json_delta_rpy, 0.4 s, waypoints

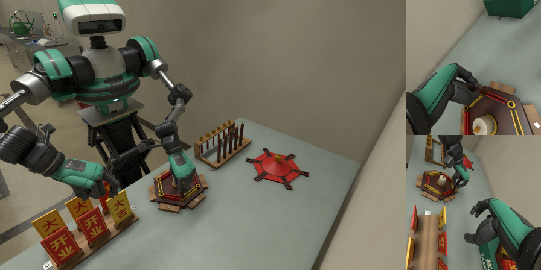R 539 -322 240, 0 1 -100, 56 83 1, 52, tips 15 13 124, 24 80 125, 6 81 125, -10 40 66, -22 39 59. L 580 -72 94, -1 1 -100, -98 21 2, 6, tips 15 -34 124, 23 -52 124, 6 -58 124, -10 -42 56, -22 -42 51. Base. Camera 1018 -415 689, -57 61 -55, 73 68 -1

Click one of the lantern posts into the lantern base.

{"right": {"position": {"x": 1.1, "y": 0.7, "z": 1.0}, "thumb": {"thumb_x": 0.4, "thumb_y": -0.5, "thumb_z": 0.0}, "middle": {"middle_x": 0.0, "middle_y": 0.1, "middle_z": 0.0}, "ring": {"ring_x": 0.0, "ring_y": 0.2, "ring_z": -0.6}, "little": {"little_x": 0.4, "little_y": 0.1, "little_z": -1.4}}, "left": {"position": {"x": -0.4, "y": 0.9, "z": 3.9}, "rotation": {"roll": 0.7, "pitch": -0.4, "yaw": 0.2}, "grip": 0.00, "thumb": {"thumb_x": 1.2, "thumb_y": -16.1, "thumb_z": -5.4}, "index": {"index_x": -1.4, "index_y": 6.1, "index_z": -2.3}, "middle": {"middle_x": -0.7, "middle_y": 7.8, "middle_z": -3.6}, "ring": {"ring_x": 0.7, "ring_y": 0.5, "ring_z": 0.5}, "little": {"little_x": 0.7, "little_y": 0.9, "little_z": 0.6}}, "base": {"forward": -0.1, "left": -0.5, "turn_left": 0.0}}
